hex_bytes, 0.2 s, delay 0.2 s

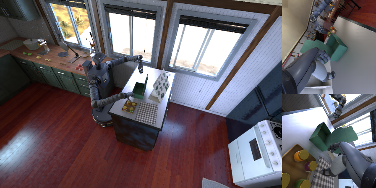R -62 1172 1016, 41 91 4, 31 -18 93, 72, tips 15 5 125, 24 92 126, 6 93 125, -10 40 66, -21 39 60. L 58 1162 1535, 35 89 -29, 31 18 93, 45, tips 15 -17 124, 21 -76 125, 4 -76 125, -12 -77 121, -28 -79 109. Base. Camera 1327, 3 73 68, 100 -4 0

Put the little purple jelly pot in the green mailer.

7F77FB85B89E83597C53C8018108017FF7F57FD80080280080080080080080080080080080080080080087A800800800800800800800800800800800800800800800800800800
